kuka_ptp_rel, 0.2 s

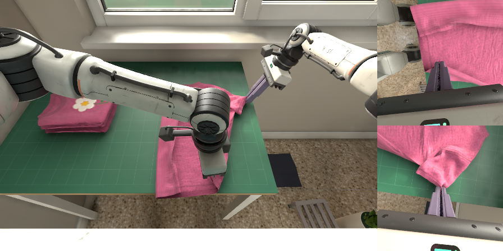R joints 76 24 -86 33 -75 77 -86, 625 -240 788, -1 34 -94, 100 1 0, 3. L joints 86 6 -103 105 82 -74 18, 326 -52 811, 0 -6 -100, 99 13 -1, 3. Torso joints 335. Base. Head 0 55. Camera 142 0 1293, 57 0 -82, 0 -100 0

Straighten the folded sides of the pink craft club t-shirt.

R: PTP_REL {A1 -0.03, A2 0.89, A3 -0.09, A4 1.95, A5 -0.14, A6 -0.31, A7 1.04}
R: GRIP(5.4)
L: PTP_REL {A1 0.03, A2 -1.20, A3 1.14, A4 -0.48, A5 0.58, A6 -0.54, A7 3.92}
L: GRIP(0.0)
